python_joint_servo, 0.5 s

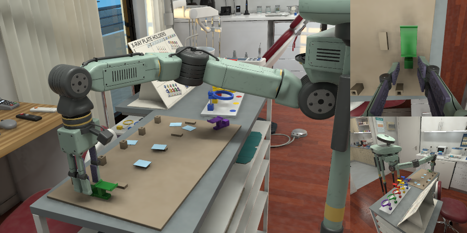R joints -30 105 -91 63 104 -96 76, 521 564 45, 0 0 -100, -30 95 0, 36. Torso joints 616. Base. Camera -137 894 468, 67 -64 -37, -71 -70 -7
arm.servo_j([-0.527, 1.833, -1.596, 1.098, 1.817, -1.669, 1.325])
arm.gripper.move(0.036)
torso.move(0.616)
base.move(0.000, 0.000, 0.000)

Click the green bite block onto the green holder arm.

arm.servo_j([-0.521, 1.823, -1.620, 1.117, 1.819, -1.638, 1.331])
torso.move(0.617)
